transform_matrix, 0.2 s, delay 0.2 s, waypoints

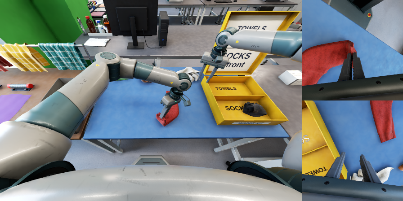R 644 -357 181, 0 0 -100, 50 87 0, 46. L 421 -74 73, -23 30 -92, -56 74 38, 5. Base. Head 0 54. Camera 129 -3 654, 58 0 -82, 0 -100 0
right matrix: -0.865 0.502 0.000 0.644 0.502 0.865 -0.004 -0.357 -0.002 -0.004 -1.000 0.181; gripper: 0.046
left matrix: -0.799 -0.555 -0.230 0.421 -0.601 0.739 0.303 -0.074 0.002 0.381 -0.925 0.073; gripper: 0.005
base: 0.000 0.000 0.000
head: 0.000 0.949

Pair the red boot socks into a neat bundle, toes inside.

right matrix: -0.871 0.492 0.010 0.645 0.492 0.871 -0.003 -0.357 -0.011 0.002 -1.000 0.181
left matrix: -0.804 -0.501 -0.321 0.447 -0.595 0.679 0.430 -0.108 0.002 0.536 -0.844 0.053; gripper: 0.003
base: 0.000 0.001 0.000
head: 0.010 0.947
